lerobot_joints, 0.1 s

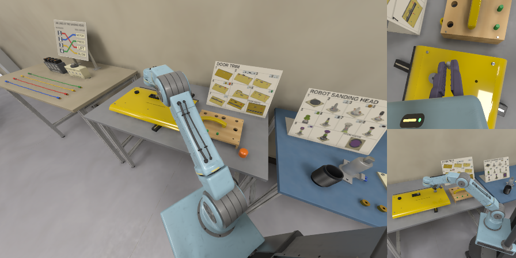R joints -2 47 -4 66 -75 114 -90, 623 -118 150, -37 -63 -68, -85 52 -2, 10. Torso joints 428. Head -30 47. Camera 9 145 595, 59 -34 -73, -50 -87 0
{"j1.pos": -2.0, "j2.pos": 46.5, "j3.pos": -3.5, "j4.pos": 66.3, "j5.pos": -74.8, "j6.pos": 114.5, "j7.pos": -90.5, "grip.pos": 14, "t1.pos": 428.2, "pan.pos": -30.0, "tilt.pos": 47.0}

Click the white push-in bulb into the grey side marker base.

{"j1.pos": -5.7, "j2.pos": 53.7, "j3.pos": -9.4, "j4.pos": 57.3, "j5.pos": -82.4, "j6.pos": 119.8, "j7.pos": -99.8, "grip.pos": 0, "t1.pos": 428.1, "pan.pos": -29.9, "tilt.pos": 47.0}
